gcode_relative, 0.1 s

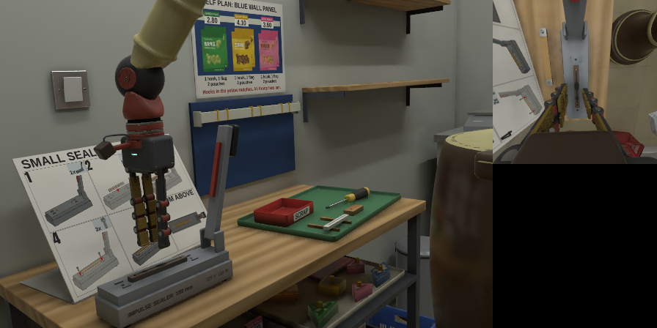R 477 459 125, 0 -1 -100, -93 -37 1, 32. Camera -318 636 380, 90 -41 -17, -42 -90 -5

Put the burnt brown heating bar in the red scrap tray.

G91 G1 X-0.6 Y0.5 Z-0.3
